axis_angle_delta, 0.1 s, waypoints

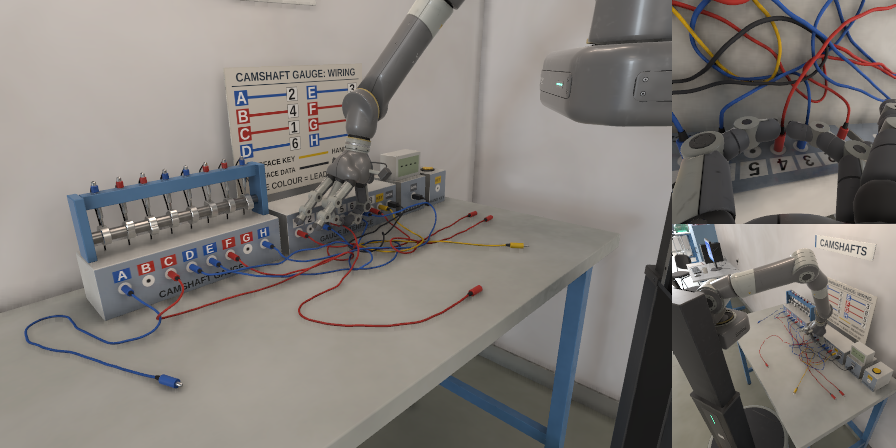R 535 -285 904, 17 22 -96, 46 84 27, 5, tips 0 -16 158, 30 116 164, 0 12 159, -30 113 166. Base. Camera 281 697 1255, 25 -91 -33, -97 -25 -4

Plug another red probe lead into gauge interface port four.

position: -0.3 0.2 1.2; rotation: 0.27 0.94 0.22 0.4; gripper: 1.5; thumb: 0.0 -0.4 0.0; index: 0.0 0.8 -0.7; middle: 0.0 0.5 0.1; ring: 0.0 1.2 -0.9
base: 0.0 0.0 0.0
